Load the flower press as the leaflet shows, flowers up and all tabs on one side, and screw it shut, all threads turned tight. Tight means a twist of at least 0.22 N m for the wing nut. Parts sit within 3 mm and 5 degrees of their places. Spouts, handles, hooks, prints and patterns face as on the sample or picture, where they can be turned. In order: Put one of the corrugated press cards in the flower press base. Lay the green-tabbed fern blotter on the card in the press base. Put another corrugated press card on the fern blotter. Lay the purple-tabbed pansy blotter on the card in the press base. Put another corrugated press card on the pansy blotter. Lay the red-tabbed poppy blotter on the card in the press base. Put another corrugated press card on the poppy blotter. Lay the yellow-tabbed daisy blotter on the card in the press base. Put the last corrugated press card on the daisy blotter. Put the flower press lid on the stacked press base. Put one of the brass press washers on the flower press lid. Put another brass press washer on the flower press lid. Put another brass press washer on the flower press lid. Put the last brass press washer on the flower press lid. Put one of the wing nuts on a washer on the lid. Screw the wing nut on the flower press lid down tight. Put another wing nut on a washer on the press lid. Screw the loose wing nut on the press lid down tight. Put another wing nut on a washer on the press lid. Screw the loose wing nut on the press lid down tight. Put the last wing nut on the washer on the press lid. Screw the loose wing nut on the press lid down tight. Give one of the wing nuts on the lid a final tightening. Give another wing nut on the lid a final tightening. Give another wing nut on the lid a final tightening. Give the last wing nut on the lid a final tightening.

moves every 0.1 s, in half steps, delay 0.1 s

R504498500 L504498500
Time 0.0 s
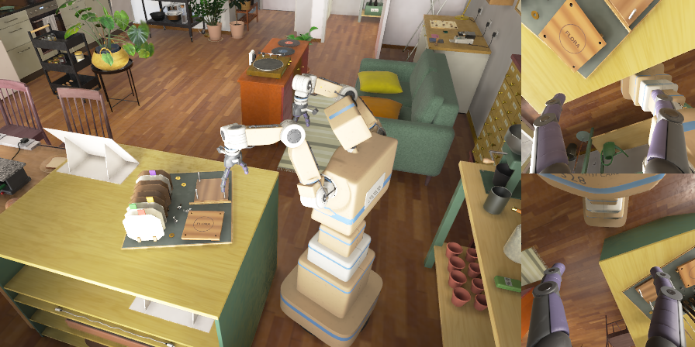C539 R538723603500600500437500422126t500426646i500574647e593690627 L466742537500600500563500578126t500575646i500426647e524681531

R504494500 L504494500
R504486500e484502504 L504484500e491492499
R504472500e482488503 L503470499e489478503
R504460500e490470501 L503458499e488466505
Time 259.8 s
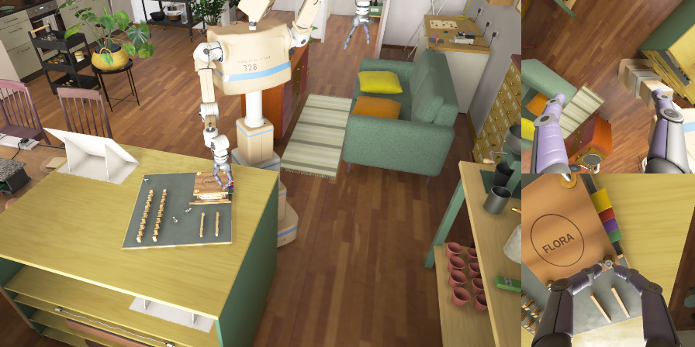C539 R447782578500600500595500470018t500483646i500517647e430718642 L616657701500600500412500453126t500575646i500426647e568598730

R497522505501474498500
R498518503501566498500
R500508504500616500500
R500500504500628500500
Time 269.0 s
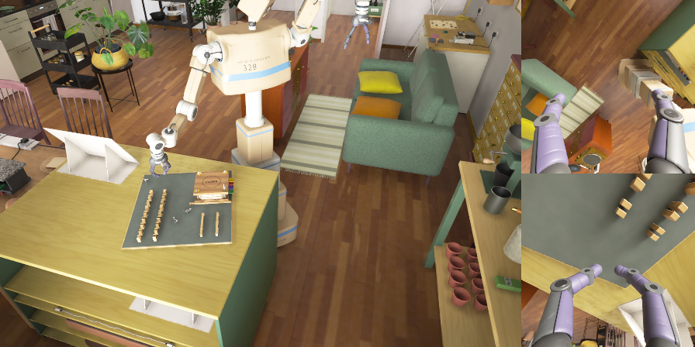C539 R360790608487597520418501443018t500483646i500517646e398722655 L616657701500600500412500453126t500575646i500426647e569598730

R403508538505450507500
R413506535505456507500
R433506528503464506500
R457502519500478504500
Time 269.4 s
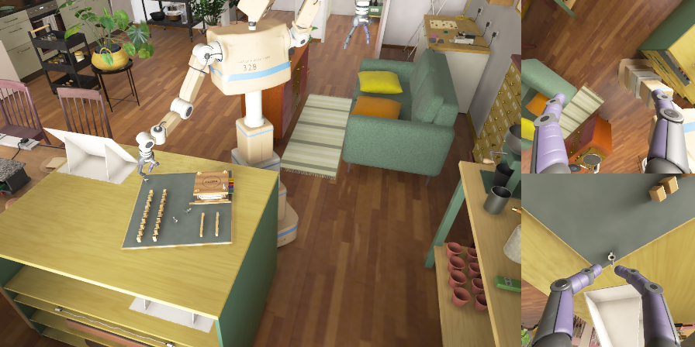C539 R340792616476596517443501418018t500483646i500517646e391721660 L616657701500600500412500453126t500575646i500426647e569598730

R481498509499490502500
hold
hold
hold
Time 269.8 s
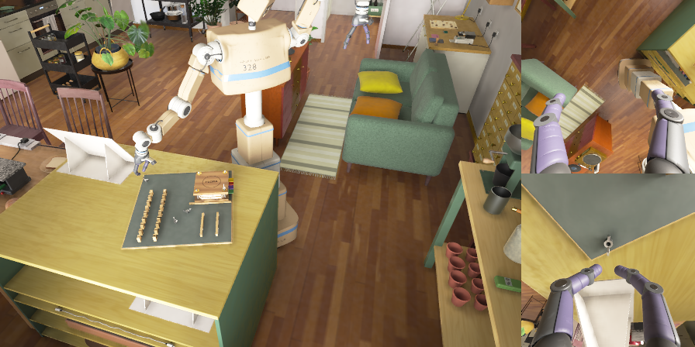C539 R334793618473595515452500412018t500483646i500517646e389721661 L616657701500600500412500453126t500575646i500426647e569598730

hold
hold
R503498502
R505498503
hold
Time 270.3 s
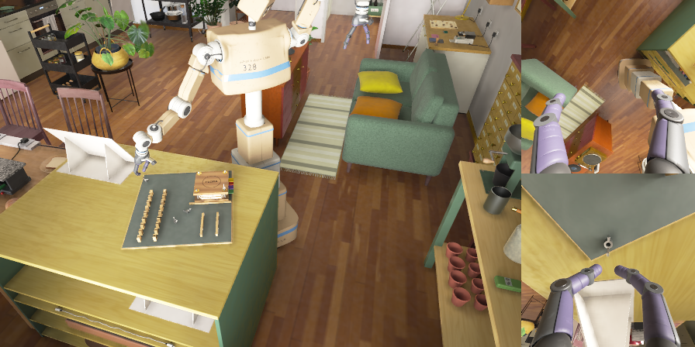C539 R334793617473595515452500412018t500483646i500517646e389721661 L616657701500600500412500453126t500575646i500426647e569598730

hold
hold
R501512503
R502528501500498500500
R502534501
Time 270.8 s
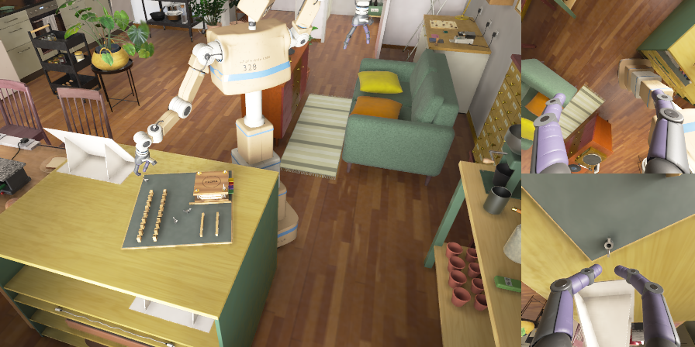C539 R335794618473595515452500412018t500483646i500517646e390721661 L616657701500600500412500453126t500575646i500426647e569598730

R501532503
R501528503
R501522503499500502500
hold
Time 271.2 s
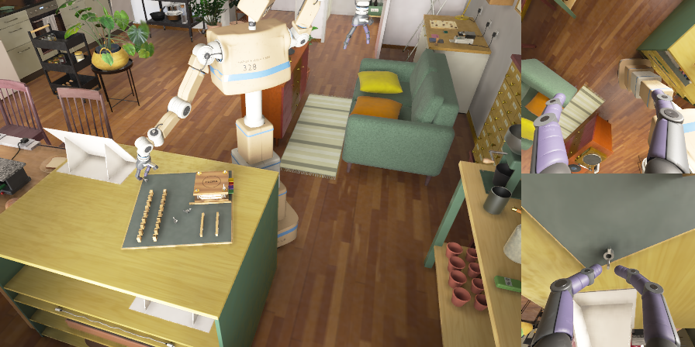C539 R335802617473595515452501412018t500483646i500517646e389719657 L616657701500600500412500453126t500575646i500426647e569598730

hold
hold
R502498504
Rt500506500i500496501
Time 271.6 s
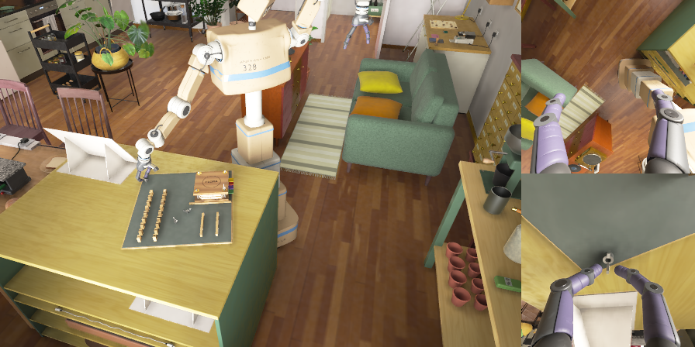C539 R335803617473595515452500412018t500483646i500517646e389719656 L616657701500600500412500453126t500575646i500426647e569598730

hold
Rt500506499i500496500
Rt500506500i500494500
Rt500505500i500494500
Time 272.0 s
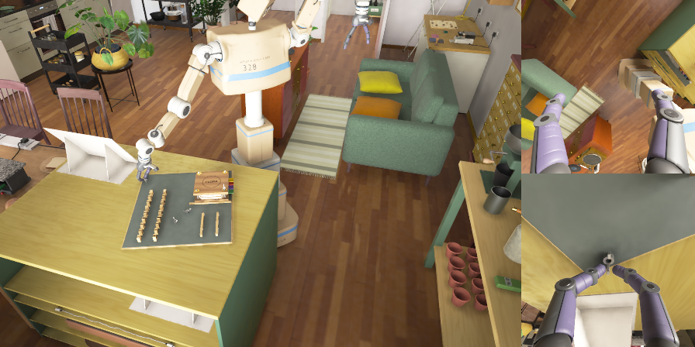C539 R335803617473595515452500412008t500489646i500514647e390719657 L616657701500600500412500453126t500575646i500426647e569598730

Rt500505500
Rt500502500
R501496503t500503498i500494497
Rt500506497i500489495
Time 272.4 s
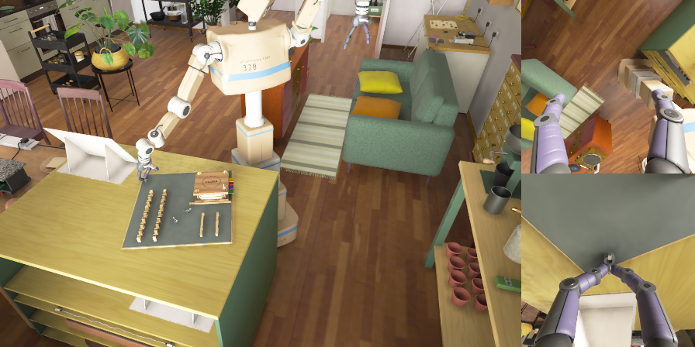C539 R335803617473595515452500412002t500492647i500510648e390719657 L616657701500600500412500453126t500575646i500426647e569598730

Rt500509495i500486493
R501492503
R501468503t500509496
R501438503
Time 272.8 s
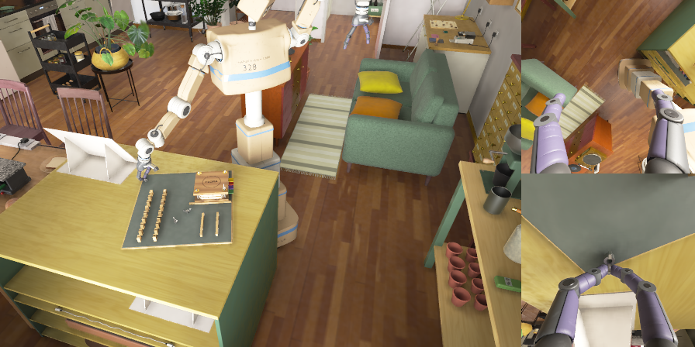C539 R335803617473595515452500412000t500493646i500509646e390719657 L616657701500600500412500453126t500575646i500426647e569598730

R501408503
R502394504
R502406504
R501430503
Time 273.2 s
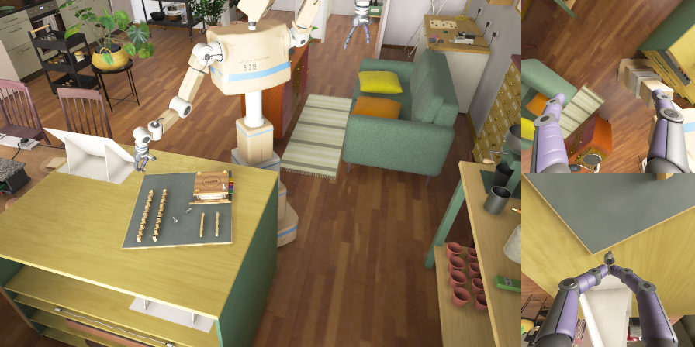C539 R335785617472595514453499412000t500493646i500509646e389722664 L616657701500600500412500453126t500575646i500426647e569598730

R499462502
hold
R501496503
hold
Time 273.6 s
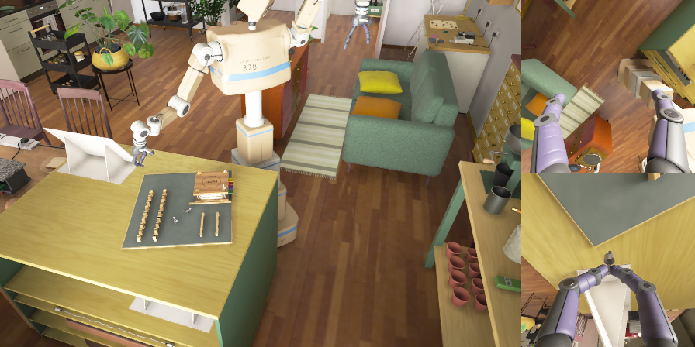C539 R335778617473595515452500412000t500493646i500509646e387722666 L616657701500600500412500453126t500575646i500426647e569598730

hold
hold
B501501499
B504506496
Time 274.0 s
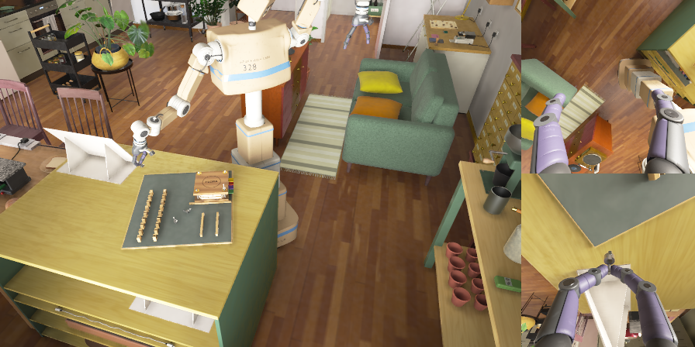C539 R335778617473595515452500412000t500493646i500509646e387722666 L616657701500600500412500453126t500575646i500426647e569598730

B510515490
B517525483
B523534476
B529543470
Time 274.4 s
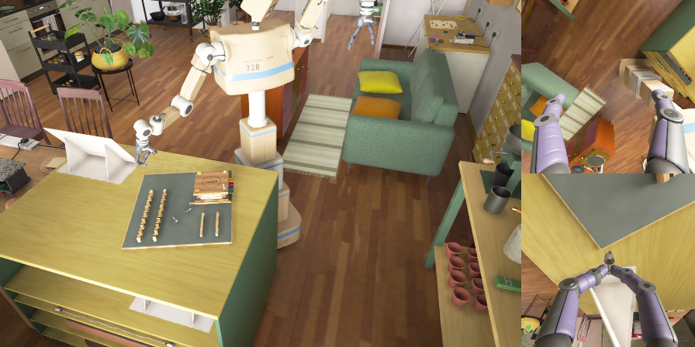C539 R339779622473595516449500414000t500493646i500509646e392722668 L623657696500600500410500456126t500575646i500426647e576598727

B534549466
B537553464
B539556461
B540558459
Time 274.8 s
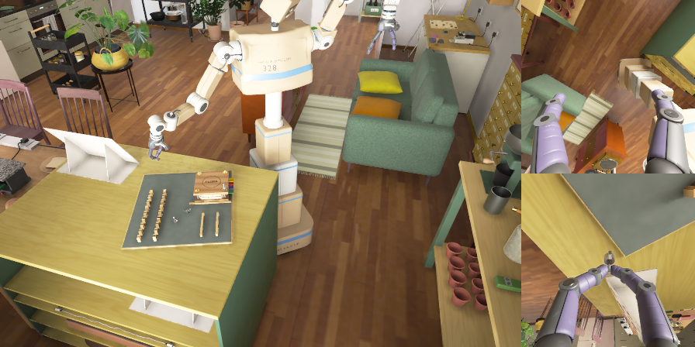C539 R355778633475595518441500419000t500493646i500509646e410722673 L645657679500600500406500465126t500575646i500426647e599598715

B541558459
B539554462
B535550466
B531545469
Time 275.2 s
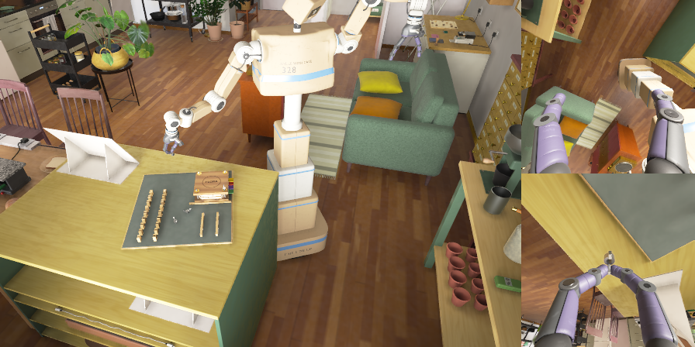C539 R373778643477595521432500426000t500493646i500509646e432722677 L666658656499600500403500476126t500575646i500426647e624598698

B526538474
B519528480
B513519486
B506509494
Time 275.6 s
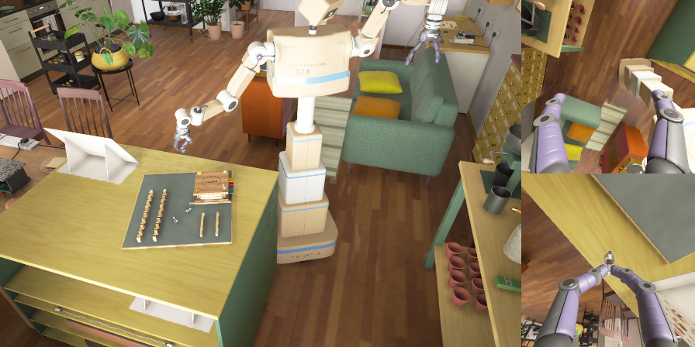C539 R384778649478595523428500431000t500493646i500509646e448722679 L678658643499600500402499482126t500575646i500426647e640598685

B504504497
B507504496
B513507491
B520511487
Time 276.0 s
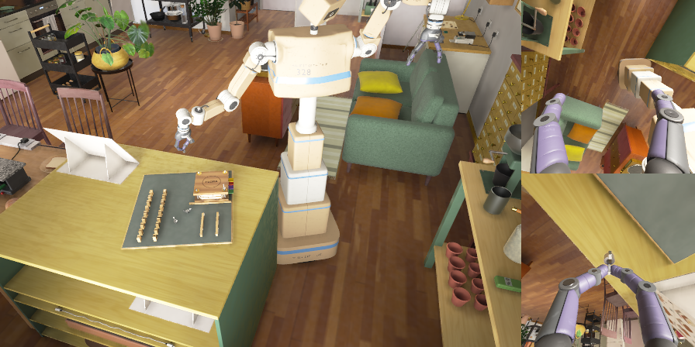C539 R386779650479595523426500432000t500493646i500509646e451722679 L678657639500600500401500484126t500575646i500426647e643598681

B526515483
B532518479
B536521476
B541523473
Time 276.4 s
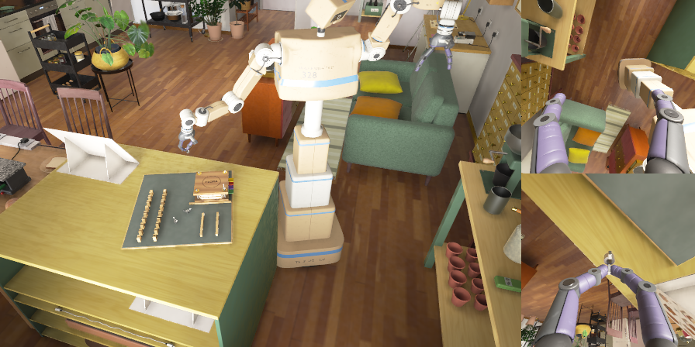C539 R392778648480595524423500436000t500493646i500509646e457722675 L684658621500600500401500489126t500575646i500426647e650598668

B544525471
B547526470
B549527469
B549527469
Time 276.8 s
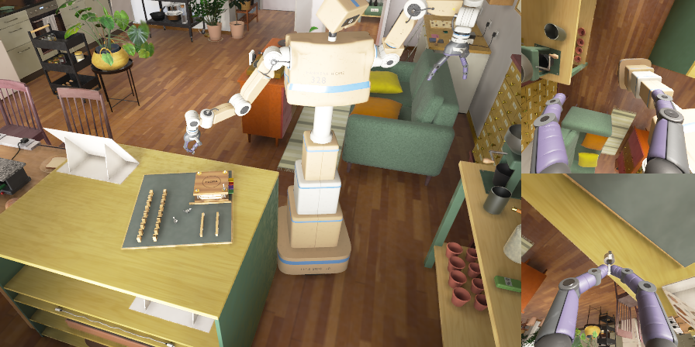C539 R400778646482595526418500443000t500493646i500509646e467722667 L689657595500600500400500498126t500575646i500426647e659598645

B548526469
B548526469
B545525471
B541523473
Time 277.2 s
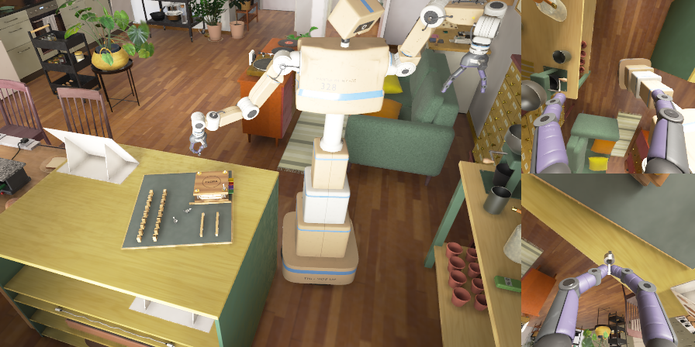C539 R409778642485595527413500450000t500493646i500509646e477722657 L692657566500600500400500507126t500575646i500426647e666598618

B537520476
B533518478
B527516482
B521512486
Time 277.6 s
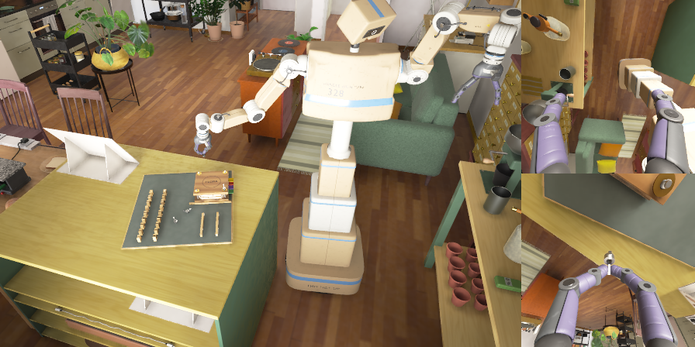C539 R415778639486595528410500456000t500493646i500509646e485722649 L693657544500600500401500513126t500575646i500426647e670598597

B516509490
B508505495
B504502498
B505500497
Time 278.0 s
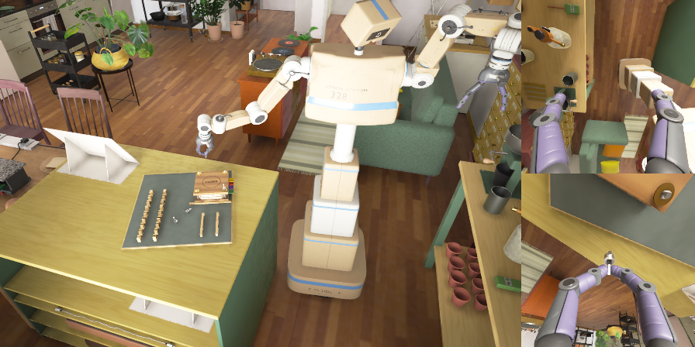C539 R418778638487595529409500458000t500493646i500509646e488722646 L693657535500600501401500516126t500575646i500426647e672598588

B510501494
B516501490
B522502486
B528502483
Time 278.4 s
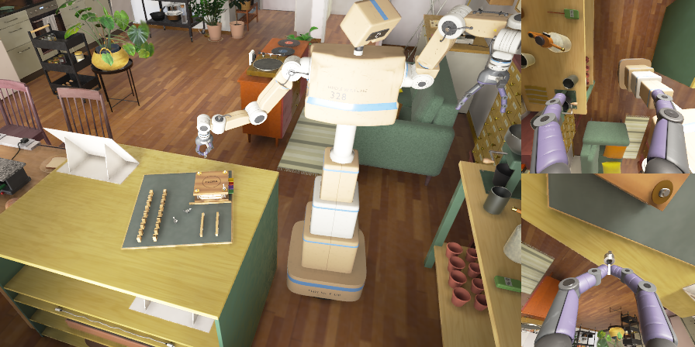C539 R417778638488595528408500460000t500493646i500509646e488722643 L690657530500600500402500518126t500575646i500426647e671598582

B533503480
B538502478
B541502475
B545503473
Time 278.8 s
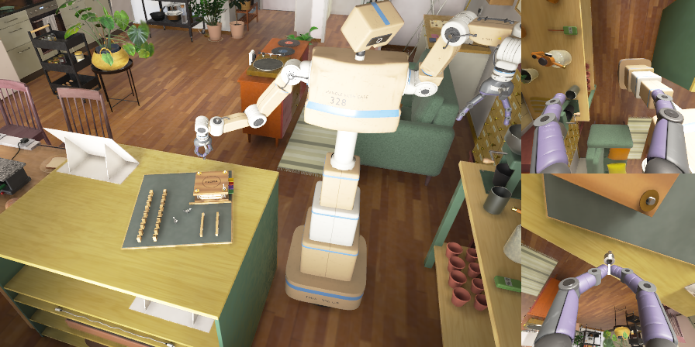C539 R416778634489595529406500466000t500493646i500509646e487722636 L682657510500600500403500523126t500575646i500426647e667598565

B547503471
B548503472
B549503470
B550503470
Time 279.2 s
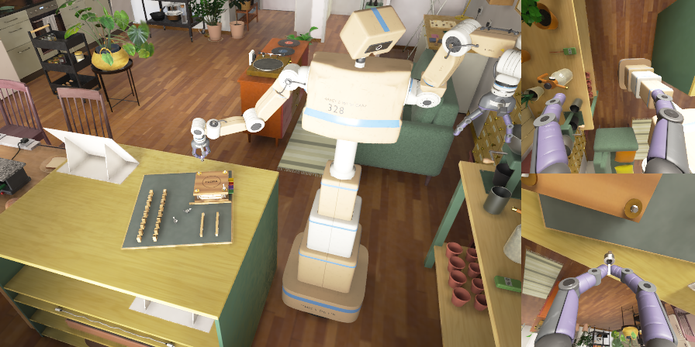C539 R414778630492595530404500474000t500493646i500509646e485722627 L669657485500600500405500531126t500575646i500426647e659598542

B548503471
B546503472
B544503474
B541503476
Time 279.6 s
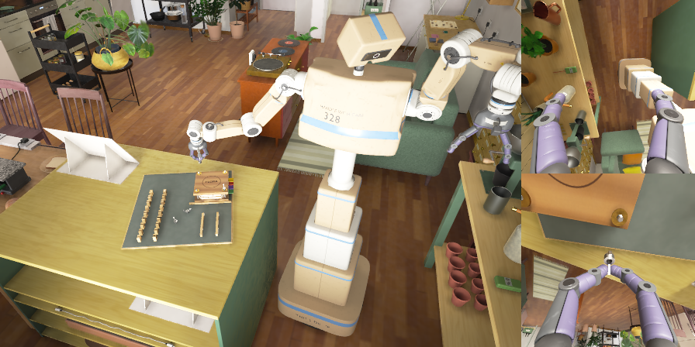C539 R412778626494595531402500482000t500493646i500509646e483722617 L654657460500600501408500539126t500575646i500426647e648598518

B538503478
B531502481
B527502483
B522502486
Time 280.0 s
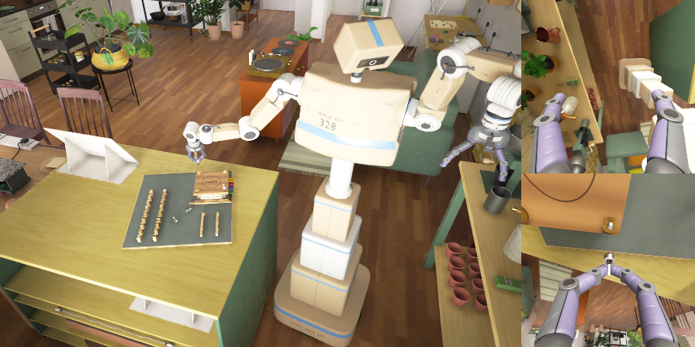C539 R410778622496595531401500488000t500493646i500509646e480722609 L642657442500600501411500545126t500575646i500426647e639598500

B516501490
B510500494
hold
B504501498
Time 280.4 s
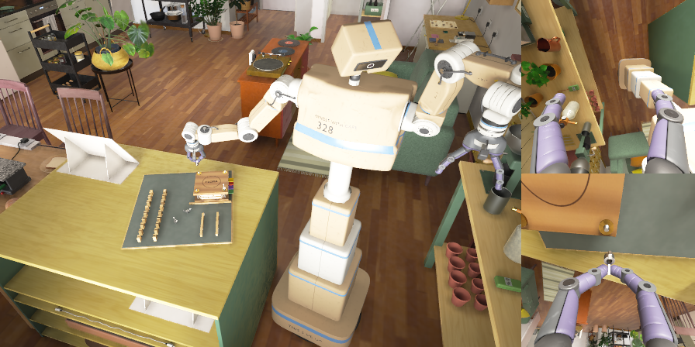C539 R409778622497595531400500490000t500493646i500509646e479722606 L636657436500600500412500547126t500575646i500426647e634598492

B508503495
B515504491
B521506488
B527507485
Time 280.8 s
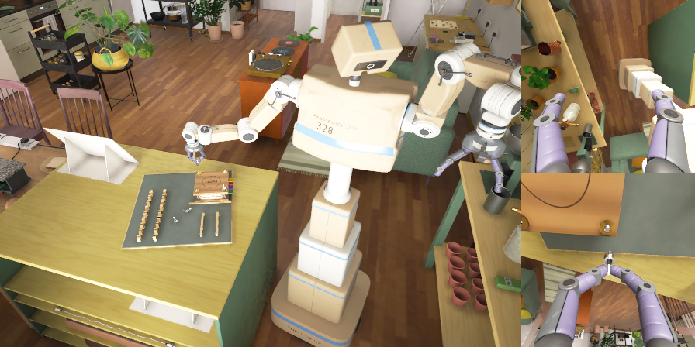C539 R410778621497595531400500492000t500493646i500509646e479722604 L634657431500600500413500548126t500575646i500426647e632598487

B532508481
B536509478
B540510476
B543511474
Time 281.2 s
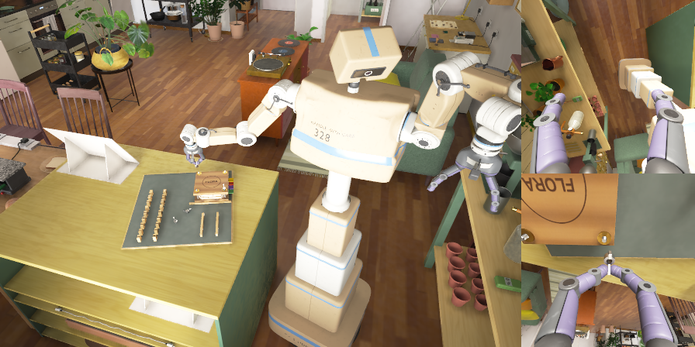C539 R410778616499595531400500498000t500493646i500509646e478722596 L622657414500600500415500553126t500575646i500426647e625598472

B547512472
B548512472
B549512472
B549512471
